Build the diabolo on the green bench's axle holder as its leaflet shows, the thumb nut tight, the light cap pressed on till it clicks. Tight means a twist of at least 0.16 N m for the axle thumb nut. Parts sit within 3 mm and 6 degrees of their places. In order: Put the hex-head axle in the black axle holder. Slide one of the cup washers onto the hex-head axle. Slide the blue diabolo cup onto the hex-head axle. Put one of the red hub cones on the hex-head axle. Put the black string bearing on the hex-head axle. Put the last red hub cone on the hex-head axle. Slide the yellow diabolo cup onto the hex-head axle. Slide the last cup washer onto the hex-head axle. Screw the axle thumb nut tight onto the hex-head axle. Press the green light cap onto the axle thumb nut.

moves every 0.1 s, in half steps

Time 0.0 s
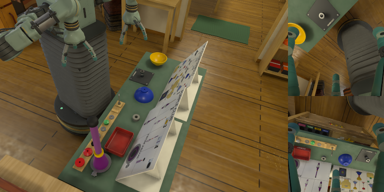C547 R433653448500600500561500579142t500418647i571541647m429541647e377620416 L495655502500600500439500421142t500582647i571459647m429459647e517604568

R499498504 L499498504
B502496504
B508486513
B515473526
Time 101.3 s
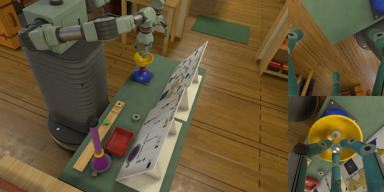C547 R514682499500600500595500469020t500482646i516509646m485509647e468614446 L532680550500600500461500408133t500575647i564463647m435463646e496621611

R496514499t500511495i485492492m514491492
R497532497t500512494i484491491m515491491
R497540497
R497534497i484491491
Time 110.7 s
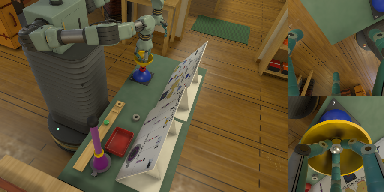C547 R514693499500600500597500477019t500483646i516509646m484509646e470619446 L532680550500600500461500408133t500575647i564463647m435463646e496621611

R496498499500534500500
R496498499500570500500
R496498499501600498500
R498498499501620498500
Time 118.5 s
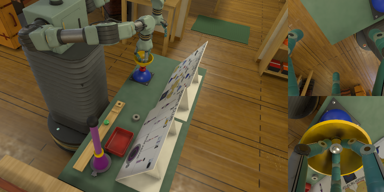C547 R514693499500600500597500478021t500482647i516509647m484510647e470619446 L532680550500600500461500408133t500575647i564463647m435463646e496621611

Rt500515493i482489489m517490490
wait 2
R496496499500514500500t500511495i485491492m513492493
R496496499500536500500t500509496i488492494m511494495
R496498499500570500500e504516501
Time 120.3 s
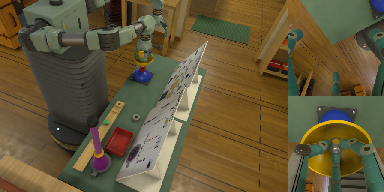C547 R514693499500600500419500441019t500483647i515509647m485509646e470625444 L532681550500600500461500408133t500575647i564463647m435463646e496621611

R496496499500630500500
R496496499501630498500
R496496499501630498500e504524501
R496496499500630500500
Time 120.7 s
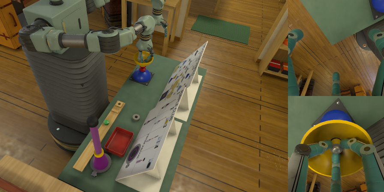C547 R514693499500600500401500515019t500483647i515509647m485509646e471628443 L532680550500600500461500408133t500575647i564463647m435463646e496621611

R496496499500630500500
R498496499500632500500
R498496499500632500500
R496496499500630500500
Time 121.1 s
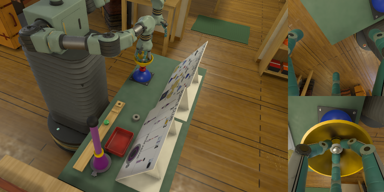C547 R514693499500600500441500580019t500483647i515509647m485509646e471631443 L532680550500600500461500408133t500575647i564463647m435463646e496621611

R496496499500630500500e501528503
R496496499500630500500
R496496499500630500500
R496496499498630499500
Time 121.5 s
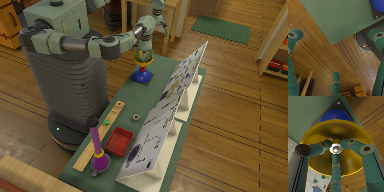C547 R514693499499600500514500599019t500483647i515509647m485509646e471636443 L532680550500600500461500408133t500575647i564463647m435463646e496622611

R496496501499630497500
R496496501501630498500
R498496499501624498500t500510495i486492493m512493494
R498496499500588500500t500503498i495497498m504498498
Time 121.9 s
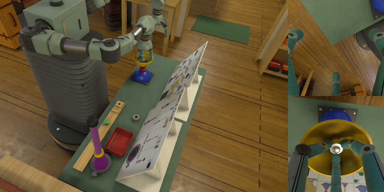C547 R514693499500600500579500561019t500483647i516509647m485509646e471640443 L532680550500600500461500408133t500575647i564463647m435463646e496622611

R498496499500546500500t500499500i501500500m499500500
Rt500498500i502501500m498501500
Rt500497500i503502500m497501500
Rt500497500m497502500
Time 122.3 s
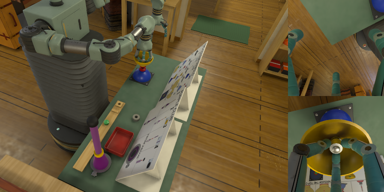C547 R514693499500600500590500544024t500480647i518510647m482510647e471641443 L532680550500600500461500408133t500575647i564463647m435463646e496622611

Ri502502500
Rm499500500
hold
Ri500500499
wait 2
R496496499500456500500
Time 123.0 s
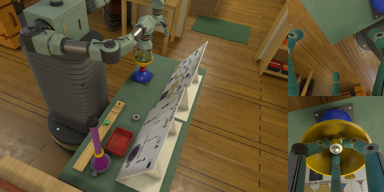C547 R514693499500600500590500544029t500478647i519511646m480511647e471641443 L532680550500600500461500408133t500575647i564463647m435463646e496622610

R496496499500412500500
R496496499500378500500
R496496499500370500500
R496498499500368500500
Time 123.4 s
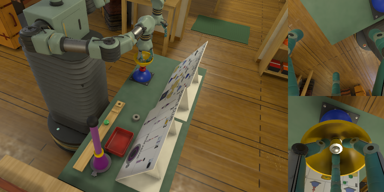C547 R514693499500600500549500587029t500478647i519511646m480511647e471637443 L532680550500600500461500408133t500575647i564463647m435463646e496622610

R498498499500366500500
R498498499500366500500
R498496499500366500500
R496496499500366500500
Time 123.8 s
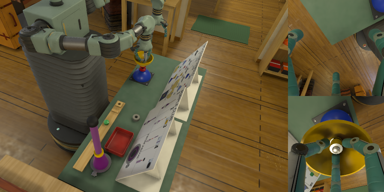C547 R514693499500600500471500596029t500478647i519511646m480511647e471632443 L532680550500600500461500408133t500575647i564463647m435463646e496622610

R496496499500366500500
R496498499500366500500e500486506
R496498499500368500500
R496498499500368500500
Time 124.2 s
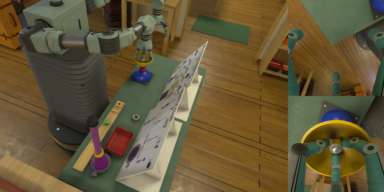C547 R514693499500600500411500546029t500478647i519511646m480511647e471629443 L532680550500600500461500408133t500575647i564463647m435463646e496622610

R496498499500366500500
R496496499500366500500
R498496499500366500500
R498496499500366500500
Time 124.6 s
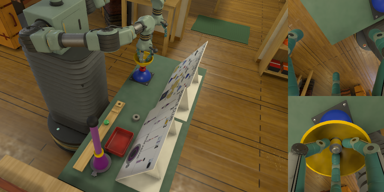C547 R514693499500600500405500468029t500478647i519511646m480511647e470625444 L532680550500600500461500408133t500575647i564463647m435463646e496622610

R498498499500366500500
R496496499500366500500e502498507
R496498499499366502500
R497498497500366500500
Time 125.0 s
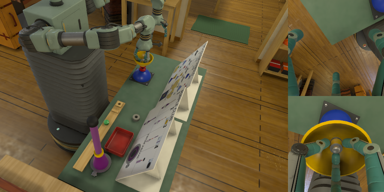C547 R514693499500600500457500410029t500478647i519511646m480511647e470624445 L532680550500600500461500408133t500575647i564463647m435463646e496622610

R497498497500368500500
R496496499500368500500
R496496499500366500500
R496496499500366500500
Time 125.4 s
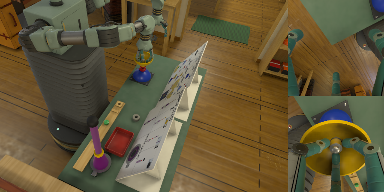C547 R514693499500600500534500406029t500478647i519511646m480511647e470621445 L532680550500600500461500408133t500575647i564463647m435463646e496622610

R498498499500366500500
R498498499499366502500
R498498499499374502500
R496496499500410500500
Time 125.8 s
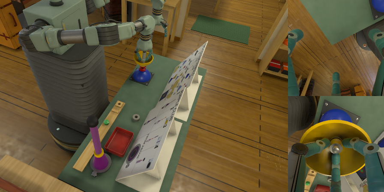C547 R514693499500600499591500458029t500478647i519511646m480511647e470620446 L532680550500600500461500408133t500575647i564463647m435463646e496622610

R496496499
hold
Rt500505499i497498500m504498500
Rt500506499i496498500
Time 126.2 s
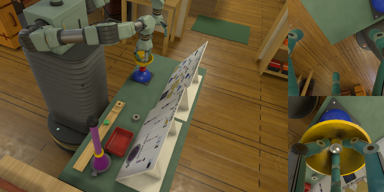C547 R514693499500600500598500478027t500479647i519511646m481511647e469619446 L532680550500600500461500408133t500575647i564463647m435463646e496622610

Rt500506500i496498500m505498500
Rt500499500i496498500m502499500
Rt500503498i496497498m505497498
Rt500508496i490494495m511493494
Rt500514494i485491491m516491491
Rt500514494i485491491m516491491
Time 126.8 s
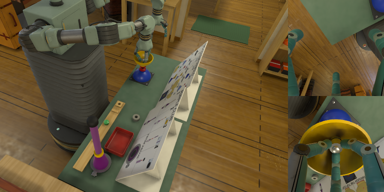C547 R514693499500600500597500478019t500483646i516509646m484509646e469619446 L532680550500600500461500408133t500575647i564463647m435463646e496622610

Rt500513494
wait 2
R496498499500514500500
R496498499500536500500
R496498499500570500500
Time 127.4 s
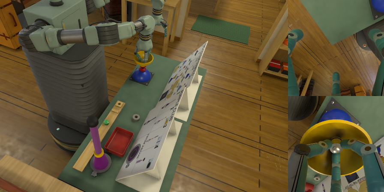C547 R514693499500600500595500470019t500483646i516509646m485509646e469619446 L532680550500600500461500408133t500575647i564463647m435463646e496622610

R498498499500600500500
R498498499501620498500e504520499
R498498499501628498500
R496498499501630498500
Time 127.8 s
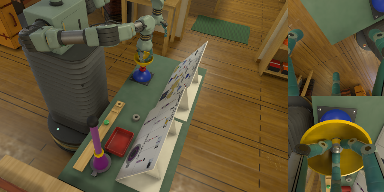C547 R514693499500600500558500418019t500483646i516509646m485509646e470621445 L532681550500600500461500408133t500575647i564463647m435463646e496622610

R496498499500630500500
R496498499500630500500
R498498499500630500500m514490491
R498498499501630498500
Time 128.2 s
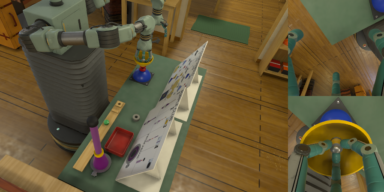C547 R514693499499600500484500401019t500483646i516509646m485509646e470623445 L532680550500600500461500408133t500575647i564463647m435463646e496622610

R499498497499630497500
R496498499500632500500
R496498499500632500500
R496498499500632500500
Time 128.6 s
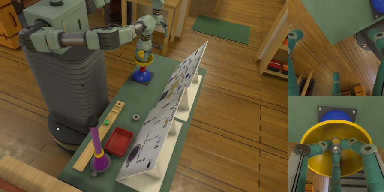C547 R514693499500600500419500441019t500483646i516509646m485509646e470625444 L532680550500600500461500408133t500575647i564463647m435463646e496622610

R496498499500630500500e504522501
R496498499500630500500
R496498499500630500500
R496498499498630499500
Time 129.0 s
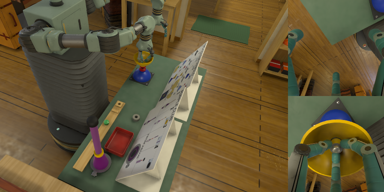C547 R514693499500600500401500515019t500483646i516509646m485509646e471628443 L532680550500600500461500408133t500575647i564463647m435463646e496622610

R496498499498630499500i484492491m513490492
R496498499500630500500
R496498499501630498500
R496496499501630498500e504530501
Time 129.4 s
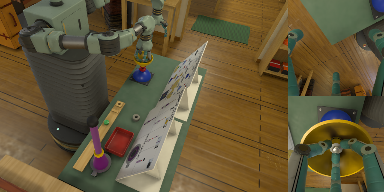C547 R514693499500600500440500580019t500483646i516509646m484508646e471630443 L532680550500600500461500408133t500575647i564463647m435463646e496622610

R496496499500630500500
R496498499500632500500
R498496499500632500500
R496496501500630500500
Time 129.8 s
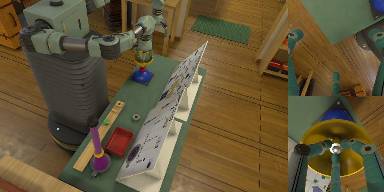C547 R514693499500600500514500599019t500483646i516509646m484508646e471635443 L532680550500600500461500408133t500575647i564463647m435463646e496622610

R496496499500630500500
R496496499501630498500
R498496499501624498500t500510495i489493494m511493494
R498496499500588500500t500503498i496498498m504498498
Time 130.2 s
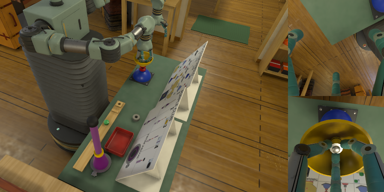C547 R514693499500600500579500561019t500483646i516509646m484508646e471639443 L532680550500600500461500408133t500575647i564463647m435463646e496622611

R496496499500546500500t500499500i501500500m499500500
Rt500498500i501501500m498501500
Rt500497500i502502500m497501500
Rt500498500
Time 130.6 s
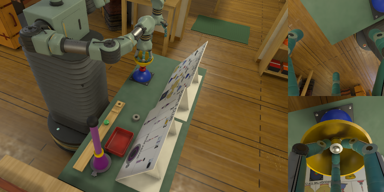C547 R514693499500600500590500544026t500479646i518511646m482510646e471640443 L532680550500600500461500408133t500575647i564463647m435463646e496622611

R498498499
Rt500499500
Rm500501500
Rt500499500
hold
Ri501500500m499500500
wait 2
R496496499500456500500
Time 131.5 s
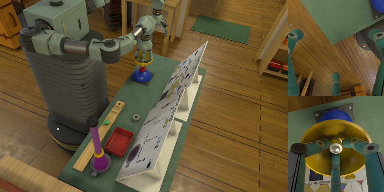C547 R514693499500600500589500545028t500478646i520511646m480511646e471640443 L532680550500600500461500408133t500575647i564463647m435463646e496622611

R496498499500410500500
R496496499500378500500
R496498499500370500500
R496496499500368500500
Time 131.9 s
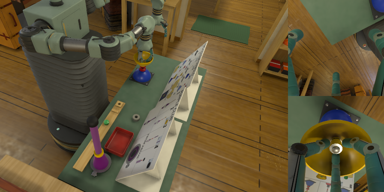C547 R514693499500600500540500592028t500478646i520511646m480511646e471636443 L532680550500600500461500408133t500575647i564463647m435463646e496622610

R496498499500366500500
R496498499500366500500e502486507
R498498499500366500500
R498496499500366500500
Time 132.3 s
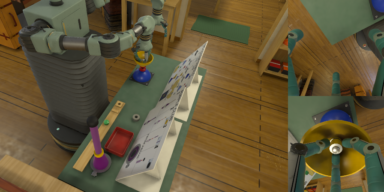C547 R514693499500600500462500592028t500478646i520511646m480511646e471633443 L532680550500600500461500408133t500575647i564463647m435463646e496622610

R496496499500366500500
R496496499500368500500
R496498499499368502500
R496498499500366500500
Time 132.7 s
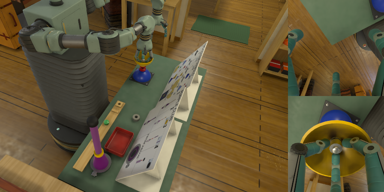C547 R514693499500600500407500537028t500478646i520511646m480511646e471629443 L532680550500600500461500408133t500575647i564463647m435463646e496622611

R498498499500366500500
R496496499500366500500
R496496499500366500500
R496496499500366500500
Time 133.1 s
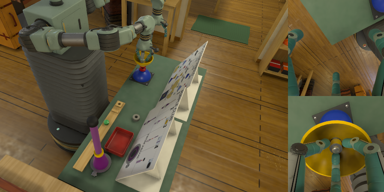C547 R514693499500600500409500459028t500478646i520511646m480511646e470625444 L532680550500600500461500408133t500575647i564463647m435463646e496622611

R496498499500366500500e500496506
R498496499500366500500
R496498499499368502500
R499496497499368502500
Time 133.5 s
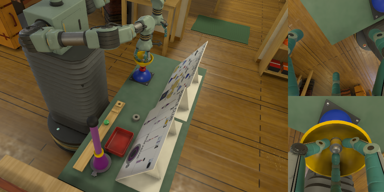C547 R514693499500600499466499406028t500478646i520511646m480511646e470623445 L532680550500600500461500408133t500575647i564463647m435463646e496622611

R498498499500366500500
R498496499502366501500
R496498499502366501500
R496496499500366500500
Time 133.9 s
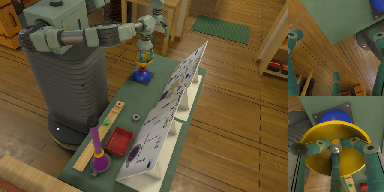C547 R514693499500600500544500410028t500478646i520511646m480511646e470621445 L532680550500600500461500408133t500575647i564463647m435463646e496622610

R496498499500366500500
R496498499500366500500
R496498499500374500500
R496496499500412500500
